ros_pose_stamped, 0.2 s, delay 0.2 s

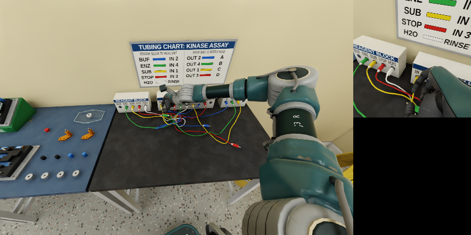R 643 -179 111, 13 49 -86, 96 -28 -1, 9, tips 17 30 106, 18 64 108, 6 44 68, -10 41 61, -22 40 55. Base. Head -24 46. Camera 127 -37 596, 63 -28 -72, -40 -91 0
pose: {position: {x: 0.6434, y: -0.1787, z: 0.1107}, orientation: {x: -0.771, y: -0.579, z: -0.208, w: 0.162}}
gripper: {position: 0.0093}
thumb: {thumb_x: 0.0171, thumb_y: 0.0298, thumb_z: 0.1063}
index: {index_x: 0.0184, index_y: 0.0645, index_z: 0.1083}
middle: {middle_x: 0.0065, middle_y: 0.0437, middle_z: 0.0684}
ring: {ring_x: -0.0102, ring_y: 0.0413, ring_z: 0.0606}
little: {little_x: -0.0217, little_y: 0.0404, little_z: 0.0546}
base: {forward: 0.0000, left: 0.0000, turn_left: 0.000}
head: {pan: -0.416, tilt: 0.803}

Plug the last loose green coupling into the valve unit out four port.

pose: {position: {x: 0.6358, y: -0.2026, z: 0.1045}, orientation: {x: -0.819, y: -0.536, z: -0.181, w: 0.091}}
gripper: {position: 0.0144}
thumb: {thumb_x: 0.0171, thumb_y: 0.0263, thumb_z: 0.1056}
index: {index_x: 0.0172, index_y: 0.0672, index_z: 0.1083}
middle: {middle_x: 0.0065, middle_y: 0.0436, middle_z: 0.0736}
ring: {ring_x: -0.0103, ring_y: 0.0408, ring_z: 0.0638}
little: {little_x: -0.0217, little_y: 0.0399, little_z: 0.0573}
base: {forward: 0.0000, left: 0.0001, turn_left: 0.000}
